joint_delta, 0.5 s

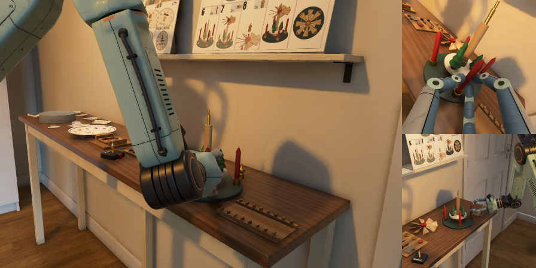R joints 44 26 126 103 77 -68, 456 -153 75, 84 48 -27, 49 -87 -2, 14, tips 0 -16 147, 13 8 145, -11 7 146. Torso joints 124. Base. Camera -22 -582 305, 71 67 -22, 69 -72 4

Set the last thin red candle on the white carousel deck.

R498519499505502483486t500506498i500496499m500496499 B500500500
